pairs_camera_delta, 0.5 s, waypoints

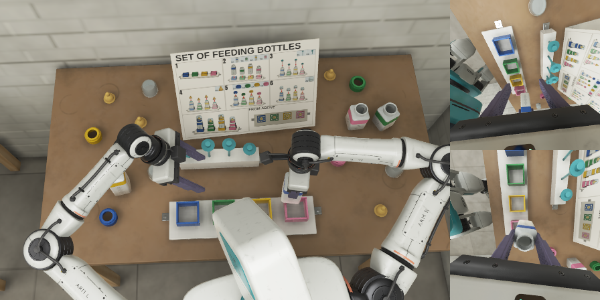R 184 90 1331, 3 38 92, 14 -92 37, 53. L -68 61 1316, 51 31 80, -1 -93 37, 78. Base. Camera 1446, -1 -38 -93

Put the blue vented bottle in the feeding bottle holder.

R: position x=-193 y=+26 z=-6 rotation rx=+0.0 ry=-3.1 rz=-6.4 grip=-9 | L: position x=-163 y=+32 z=-36 rotation rx=-0.4 ry=-0.1 rz=+0.3 | base forward=+0 left=+0 turn_left=+0.0
